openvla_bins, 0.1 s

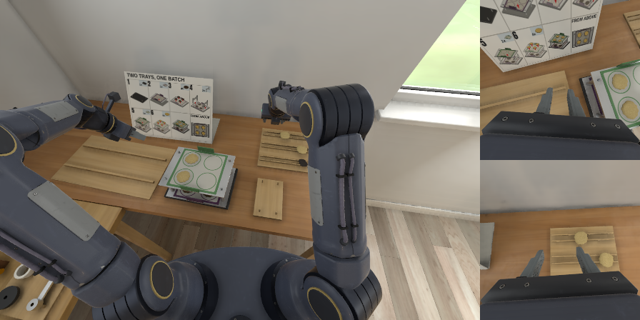R 146 -173 820, 6 12 99, 99 9 -7, 64. L -387 -94 721, 25 17 95, 86 40 -30, 28. Base. Camera 719, 0 -60 -80

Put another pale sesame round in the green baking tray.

142 126 140 129 129 130 148 128 128 128 128 128 128 66 128 128 128
